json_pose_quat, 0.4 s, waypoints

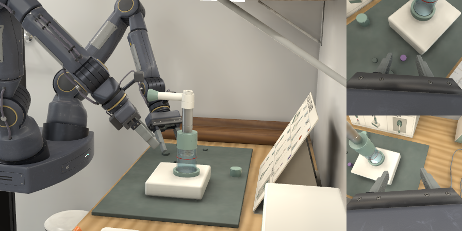R 493 -234 998, 60 29 -74, 43 -90 0, 74. L 461 96 888, 45 -46 -77, -71 -70 0, 56. Base. Camera 896 -1514 1343, -25 94 -21, 96 26 1
{"right": {"position": [0.493, -0.234, 0.998], "rotation": [0.080, -0.911, -0.204, -0.349], "gripper": 0.074}, "left": {"position": [0.461, 0.096, 0.888], "rotation": [0.134, 0.866, -0.364, 0.315], "gripper": 0.056}, "base": [0.000, 0.000, 0.000]}

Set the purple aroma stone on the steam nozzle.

{"right": {"position": [0.494, -0.234, 0.998]}, "left": {"position": [0.474, 0.083, 0.838], "rotation": [0.130, 0.867, -0.365, 0.313], "gripper": 0.043}}
